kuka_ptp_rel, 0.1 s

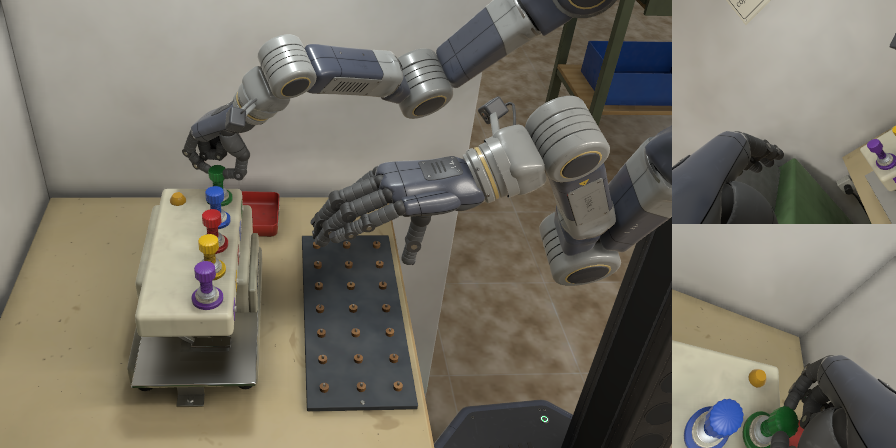R joints 13 50 -43 72 2 -89 56, 634 -168 987, 0 0 -100, 86 -50 0, 11, tips 17 28 106, 18 65 107, 6 43 66, -10 41 59, -21 40 53. L joints -55 29 60 136 -9 -85 -22, 467 191 1138, 47 0 -88, -88 -1 -47, 96, tips 15 12 123, 21 -106 124, 4 -106 125, -13 -107 122, -28 -104 102. Torso joints 667. Base. Camera 610 818 1661, -13 -78 -62, -99 14 4

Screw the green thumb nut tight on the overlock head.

R: PTP_REL {A1 -2.57, A2 1.87, A3 0.55, A4 -3.88, A5 -1.13, A6 -3.31, A7 6.88}
R: GRIP(0.0)
R: SET_thumb({thumb_x -0.3, thumb_y -1.3, thumb_z 0.9})
R: SET_index({index_x -0.3, index_y 1.7, index_z 1.2})
R: SET_middle({middle_x 0.0, middle_y 0.0, middle_z 1.0})
L: PTP_REL {A1 -0.06, A2 -0.06, A3 0.02, A4 0.04, A5 -0.01, A6 0.02, A7 0.05}
